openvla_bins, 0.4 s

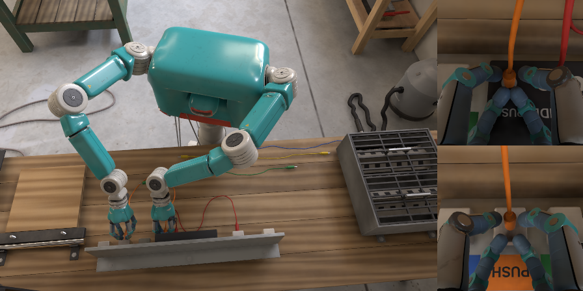R -332 318 1082, 5 93 37, 75 21 -63, 21, tips 0 -21 123, 20 0 123, 0 13 120, -13 0 120. L -190 313 1092, 3 93 36, 66 -29 70, 16, tips 0 21 123, 20 0 123, 0 -8 118, -8 0 119. Base. Camera 2015, 1 -48 -88

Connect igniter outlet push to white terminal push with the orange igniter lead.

128 125 127 128 128 128 88 128 127 128 129 128 128 128 136 129 119 128 129 128 125 126 128 128 128 90 128 128 127 129 128 128 128 117 130 117 128 129 128 128 128
